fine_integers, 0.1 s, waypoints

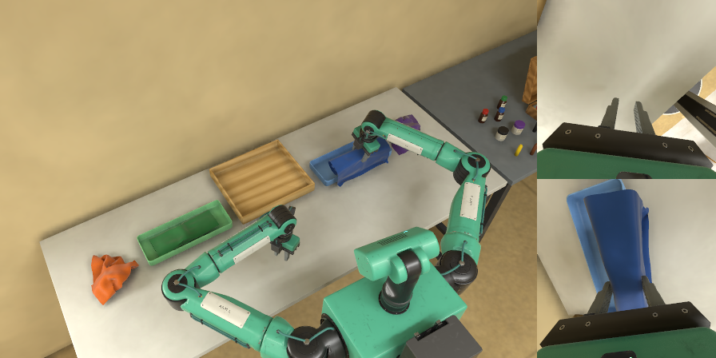R 711 -375 113, 21 1 -98, -98 -6 -21, 53. L 461 113 90, 0 0 -100, -86 -51 0, 29. Base. Camera -326 536 1566, 58 -28 -77, -46 -89 -2
71138,-37498,11291,-21693,20449,-2269,5299,46096,11298,9046,-27222,15573,3,2867,0,0,0

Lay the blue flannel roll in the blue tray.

75609,-37568,11291,-21198,20003,-3100,4717,46146,11381,9101,-27251,15633,36,2867,-18,38,2
